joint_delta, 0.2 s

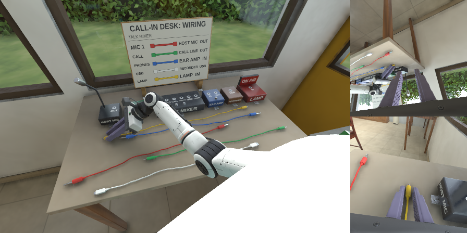R joints 36 1 -8 61 56 -75 110, 612 -12 17, 25 78 -58, 95 -30 0, 21. L joints -47 63 52 121 108 -55 -41, 418 358 194, 61 -55 -57, 67 74 0, 32. Torso joints 343. Base. Head -33 46. Camera 137 -44 533, 58 -38 -72, -54 -84 0

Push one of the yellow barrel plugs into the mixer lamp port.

R500500500496500502497479 L500501499499500500500500 B500500500 E500500
